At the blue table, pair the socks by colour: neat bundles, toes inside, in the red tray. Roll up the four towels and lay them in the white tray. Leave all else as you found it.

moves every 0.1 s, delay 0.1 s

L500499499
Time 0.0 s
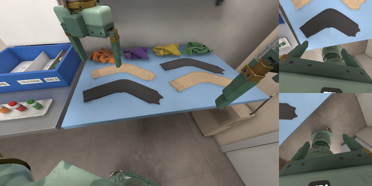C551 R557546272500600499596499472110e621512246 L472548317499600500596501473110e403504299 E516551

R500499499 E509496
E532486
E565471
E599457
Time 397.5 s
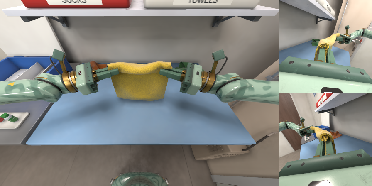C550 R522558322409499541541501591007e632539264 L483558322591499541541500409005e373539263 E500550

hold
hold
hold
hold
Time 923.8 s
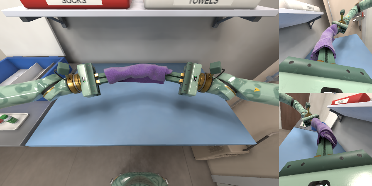C550 R522564321404502528522445581003e632545265 L484564320596502529523555420004e373548263 E500550

R500540497498493490500 L500540497498507510500
R500540499498494488500 L500540499497506512500
R500537502497496486500 L501537502497505514500
R499531508497498484500 L501531508497503516500e514477521
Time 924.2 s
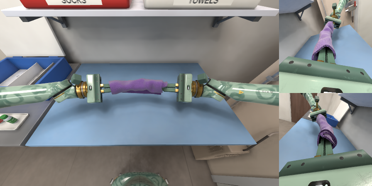C550 R522581320403516517506446584003e629544270 L483581320597516519508553416004e376545269 E500550

R499527513497499483500 L500527513497501517500e518470523
R500527519497500483500 L499527520497499517500e522470525
R500527525497500483500e470472528 L499527525497499517500e528473528
R500527529498500484500e466474529 L500527529497500516500e535473530
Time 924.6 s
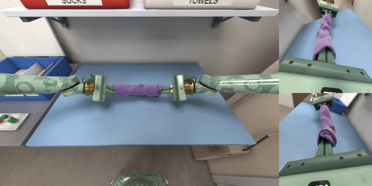C550 R521593326409539515493450586003e622535279 L483593326591539517494550413004e383535278 E500550

R499523530498500485500 L500524530498500514500e537476528
R499520527498501488500 L500520527499499512500e533485523
R499515522499501491500e471489518 L500515522499499509500e525492516
R500511515500501494500 L500510516499500506500e518496511
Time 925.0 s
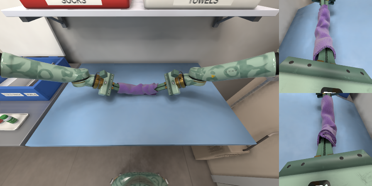C550 R521603338418556513484455588003e607527290 L483603338582556515485545412004e397527289 E500550

R500506510500500496500 L500506510500500504500
R500503504 L500503504500500502500
R500501500500500499500
hold
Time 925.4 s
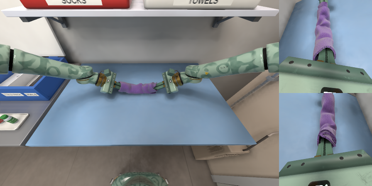C550 R521606342421560513482456588003e601526294 L483606342579560515483544412004e403526293 E500550

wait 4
R500500499
hold
hold
L500499499500500501510
L500499499500500501507
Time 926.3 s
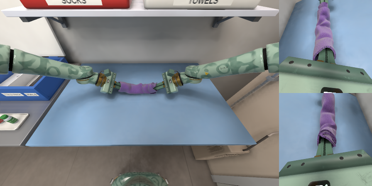C550 R521606342421560513482456588003e601526294 L483606342579560515483544412004e403526293 E500550

hold
hold
hold
L498499499
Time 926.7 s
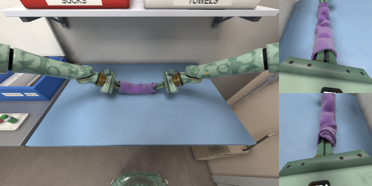C550 R521606342421560513482456588003e601526294 L483606342578560515483543412010e403526293 E500550

L495498499
L491497498
L487495497
L483494496
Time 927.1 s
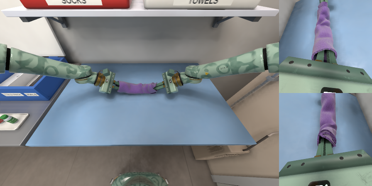C550 R521606342421560513482456588003e601526294 L481605342578560515483543412010e402525292 E500550

L480492496
L477492495
L476491495
L478492495e484500487
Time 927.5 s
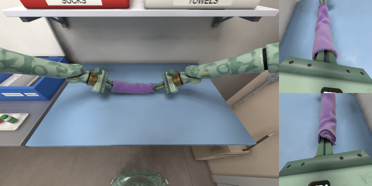C550 R521606342421560513482456588003e601526294 L473603340578560515483543412010e397522288 E500550

L481493496
L488496497
L496498499
L500499500
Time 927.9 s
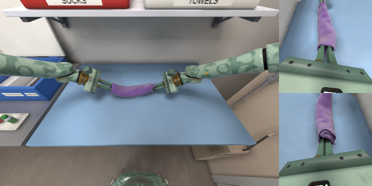C550 R521606342421560513482456588003e601526294 L465600339578560515483543412011e391522283 E500550

L500499500500500499500
hold
L500499499500500500496
L500501499
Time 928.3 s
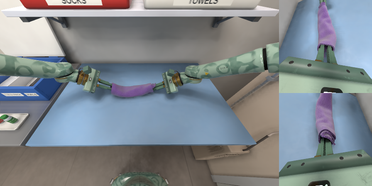C550 R521606342421560513482456588003e601526294 L465600339579560515483543411011e391522283 E500550

L499502499
L497505499500500500495
L495507499
L493507500
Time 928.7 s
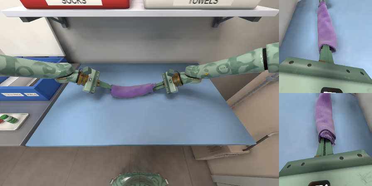C550 R521606342421560513482456588003e601526294 L465601339579560514483543411000e391523283 E500550

L491505500
L492503499
L496501499
hold
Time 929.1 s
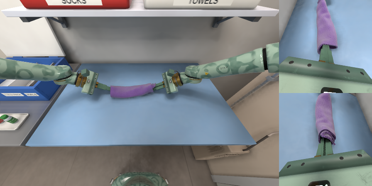C550 R521606342421560513482456588003e601526294 L461604339579560514483543411000e389525282 E500550

hold
hold
L494498499495491495500
L488496498489482491510
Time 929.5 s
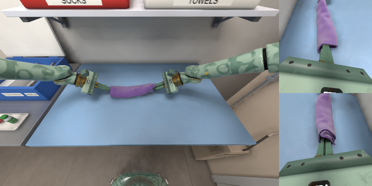C550 R521606342421560513482456588003e601526294 L461604339579560515485543411000e389525282 E500550

L487492498484475489506e480507480
L490487500481473487500e480506478
L495483502479471485507e483502479
L499482504476469485510e488498483
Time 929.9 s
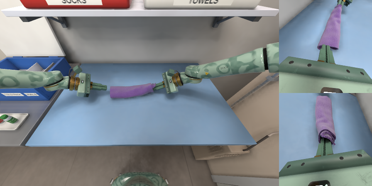C550 R521606342421560513482456588003e601525294 L456600339580552531525519405005e381527274 E500550

L505483505474468484500e494495491
L509485505473468483506e498495496
L512488505471468484500e501495500
L513489505470468484508
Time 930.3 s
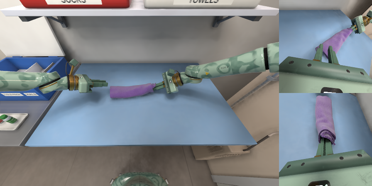C550 R521606342421560513482456588003e601525294 L459593341573549548565474429018e379526269 E500550

L513493503469469485500
L512497501468469486509e502511506
L511498499468470487500e501518507
L509501495468470488511e505512510
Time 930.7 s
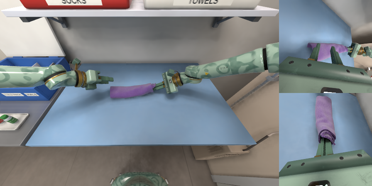C550 R521606342421560513482456588003e601526294 L464591343560560554576437485035e380527272 E500550

L509502494469470490500e511499514
L509502493470470492513
L508503492470471493500
L507503492471472494513
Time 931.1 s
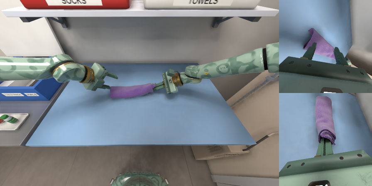C550 R521606342421560513482456588003e601526294 L468592340546576546559435547059e383529277 E500550

L507503490472473495500
L506503489473474496516
L505503489474476497500
L504503490476478498516e514495511
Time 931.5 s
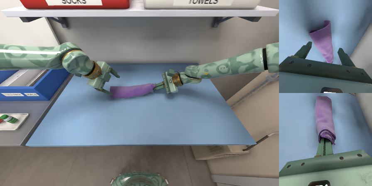C550 R521606342421560513482456588003e601526294 L470593337537588528528460588088e390526283 E500550

L503502491478480498500e512496509
L502501492481483499500
L502500495489490500500
hold
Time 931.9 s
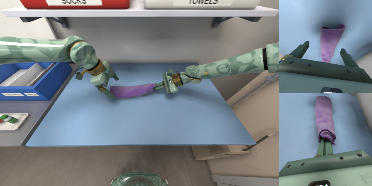C550 R521606342421560513482456588003e601526294 L471594333534594510501489599104e395525287 E500550

L500499499500500500500
hold
hold
hold
L502505506499500500503
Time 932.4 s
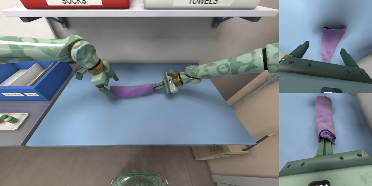C550 R521606342421560513482456588003e601526294 L472594333533594510500490599104e396525288 E500550

L505510512498499499506
L506513515497499499500
L506513515497500499500
L506520510495500500500
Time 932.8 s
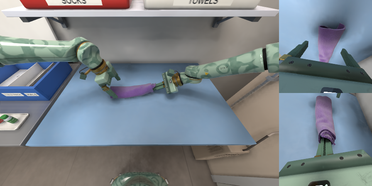C550 R521606342421560513482456588003e601526294 L473598337534594507499493600110e399527291 E500550

L506526505494500500500
L504523502
L501515501
L500509499
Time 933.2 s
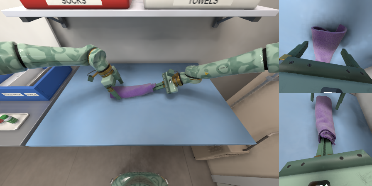C550 R521606342421560513482456588003e601526294 L475608340534594500499500600110e404534295 E500550

L500508499500500500488
L500506500
L500502501500500500481
L500499501
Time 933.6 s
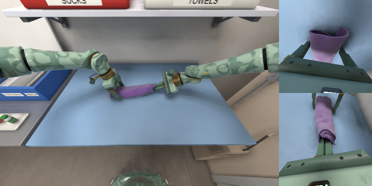C550 R521606342421560513482456588003e601526294 L475611340534594500499500600098e405536296 E500550

L500499501500500500490
hold
L500499501500500500490
hold
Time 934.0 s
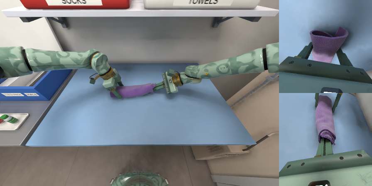C550 R521606342421560513482456588003e601526294 L475611341534594500499500600077e405536296 E500550

L500499501501500500490
L500500501501500500490
L500500501500500500490
L500499500500500500490
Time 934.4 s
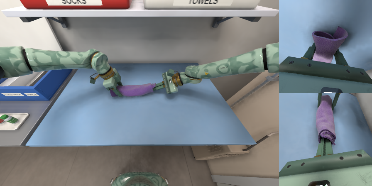C550 R521606342421560513482456588003e601526294 L475611342534594501499499600057e405536296 E500550

L500499500500500500490
L500499501500500500490
L500500501500500500496
hold
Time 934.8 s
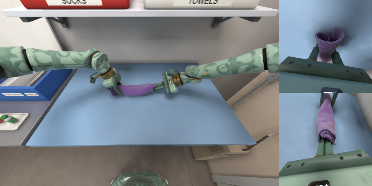C550 R521606342421560513482456588003e601526294 L475611342534594500499500600038e406536296 E500550

hold
hold
L500500500500500500497
hold
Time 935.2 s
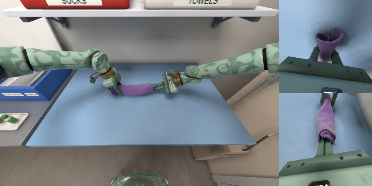C550 R521606342421560513482456588003e601526294 L475611342534594501499500600032e406536296 E500550

L500499499500500500497
hold
L500500499500500500497
L500500500
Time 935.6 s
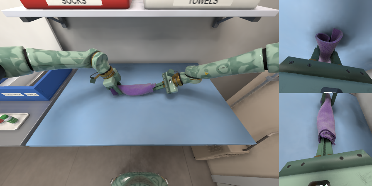C550 R521606342421560513482456588003e601526294 L475611342534594500499500600028e406536296 E500550

L500500500500500500497
hold
L500500499500500500497
hold
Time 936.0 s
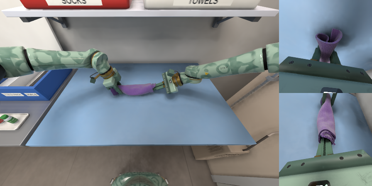C550 R521606342421560513482456588003e601526294 L475611342535594500499500600025e406536296 E500550

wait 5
L500500499
hold
hold
hold
R500499499500500500510
R500499499500500500507
hold
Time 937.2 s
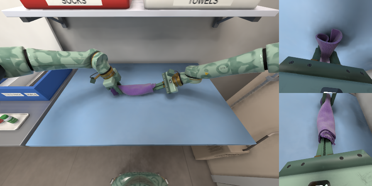C550 R521606342421560513482456588013e601526294 L475611342535594500499500600025e406536296 E500550

R500500500
R501499500
R503499499
R505498498
R507497498
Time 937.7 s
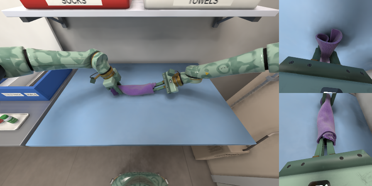C550 R522606342421560513482456588010e601526294 L475611342535594500499500600025e406536296 E500550

R510496498
R512495498
R514495497
R515495497
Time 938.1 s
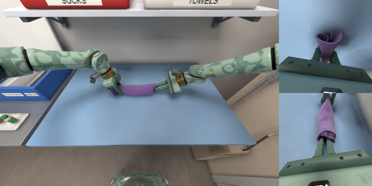C550 R526605342421560513482456588010e604524292 L475611342535594500499500600025e406536296 E500550

R514495497
R512495497
R508496498
hold
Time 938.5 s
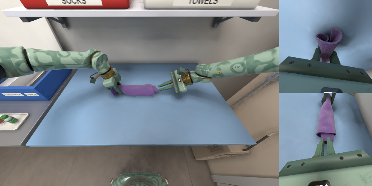C550 R532603341421560514482456588010e608523289 L475611342535594500499500600025e406536296 E500550

hold
R500500499
hold
R499495500497504502500
R496488503491513505500
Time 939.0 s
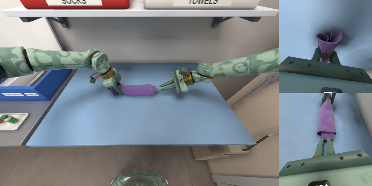C550 R532603340421560513482456588010e608522288 L475611342535594500499500600025e406536296 E500550

R494484504486520507503
R493485505483524509500
R492487506480527511503
R492489506477529512500
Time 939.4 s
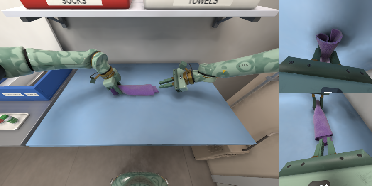C550 R530597342420556523509473596013e610520286 L475611342535594500499500600025e406536296 E500550

R492491506475530513505
R492492505473531513500
R493493505472532513506
R493494504471532513500
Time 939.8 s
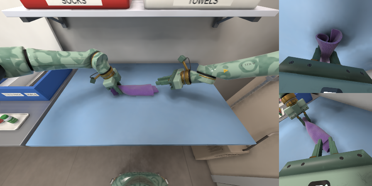C550 R527594345424553538552513585021e612521285 L475611342535594500499500600025e406536296 E500550

R493495502470532513508
R493496501469532513500
R494498500469532512509e498512505
R493500499469532511500e492504508
